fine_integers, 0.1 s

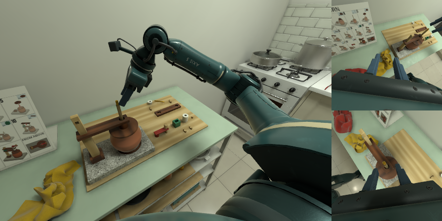R 488 -124 282, 27 49 -83, 91 -42 5, 46. L 400 279 390, 57 -41 -71, -58 -81 0, 36. Base. Head -32 39. Camera 102 -46 520, 66 -42 -63, -53 -84 0
48817,-12396,28191,-23218,-15050,-7449,4630,39958,27890,38962,25817,-8270,10623,3598,0,0,0,-5645,6757

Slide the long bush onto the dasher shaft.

48468,-18053,24783,-24594,-12961,-8194,4630,39934,27879,38958,25832,-8268,10623,3598,-5,-13,0,-5639,6756
